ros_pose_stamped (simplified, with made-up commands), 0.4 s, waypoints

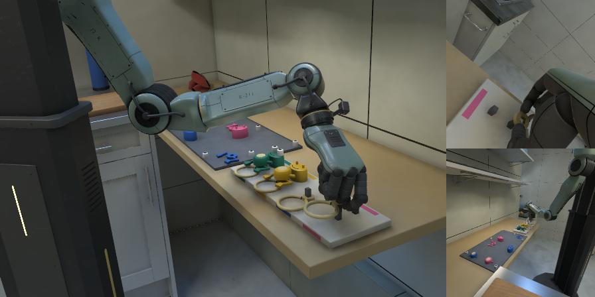R 32 -586 49, -6 9 -99, -77 -64 -1, 11, tips 23 36 129, 23 77 130, 8 54 76, -13 52 68. Base. Camera -778 -619 493, 89 29 -36, 28 -96 -8
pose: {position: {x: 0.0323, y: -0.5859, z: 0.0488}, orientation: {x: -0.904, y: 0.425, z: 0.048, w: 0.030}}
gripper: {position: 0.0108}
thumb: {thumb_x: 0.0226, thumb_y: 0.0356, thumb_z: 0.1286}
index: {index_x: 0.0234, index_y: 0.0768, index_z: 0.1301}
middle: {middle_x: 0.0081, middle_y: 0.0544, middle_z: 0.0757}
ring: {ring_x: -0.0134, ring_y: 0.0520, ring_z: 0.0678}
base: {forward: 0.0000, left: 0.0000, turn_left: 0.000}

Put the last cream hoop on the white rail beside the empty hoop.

pose: {position: {x: 0.0329, y: -0.5858, z: 0.0437}, orientation: {x: -0.904, y: 0.424, z: 0.045, w: 0.030}}
gripper: {position: 0.0000}
thumb: {thumb_x: 0.0232, thumb_y: 0.0448, thumb_z: 0.1247}
index: {index_x: 0.0252, index_y: 0.0663, index_z: 0.1254}
middle: {middle_x: 0.0082, middle_y: 0.0540, middle_z: 0.0759}
ring: {ring_x: -0.0133, ring_y: 0.0512, ring_z: 0.0680}
base: {forward: 0.0002, left: 0.0000, turn_left: 0.000}
